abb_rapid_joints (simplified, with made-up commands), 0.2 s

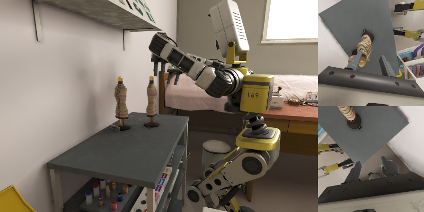R joints 101 40 -82 78 -72 92 -38, 521 -168 238, 6 33 -94, 98 -17 0, 60. L joints 124 17 -98 75 -63 104 -46, 458 77 312, 2 9 -100, -97 24 0, 52. Torso joints 284. Base. Camera -234 1014 391, 58 -78 -23, -80 -59 0
T_ROB_R: MoveAbsJ [101.3,39.9,-81.5,78.5,-71.8,91.7,-37.9], v10, fine, tool0;
T_ROB_R: g_MoveTo 59.7;
T_ROB_L: MoveAbsJ [123.7,16.9,-97.8,74.8,-63.0,104.4,-45.9], v10, fine, tool0;
T_ROB_L: g_MoveTo 51.8;
Set_torso [284.5];
Set_base [0.0,0.0,0.0];

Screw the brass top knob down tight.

T_ROB_R: MoveAbsJ [101.4,39.9,-81.5,78.4,-71.8,91.7,-37.8], v10, fine, tool0;
T_ROB_L: MoveAbsJ [127.8,18.3,-99.0,81.8,-59.9,104.3,-41.4], v200, fine, tool0;
Set_base [0.0,0.1,0.0];
